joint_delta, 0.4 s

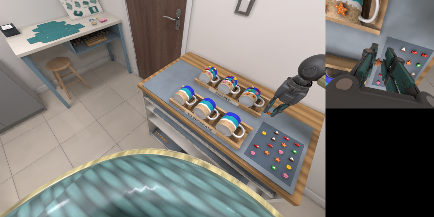R joints 92 51 90 110 91 91 -107, 705 -210 933, 0 -1 -100, -24 -97 1, 19. Torso joints 597. Base. Camera 114 37 1438, 52 31 -80, 52 -86 0

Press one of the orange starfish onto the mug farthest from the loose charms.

R521396495498515546602481 B500500500
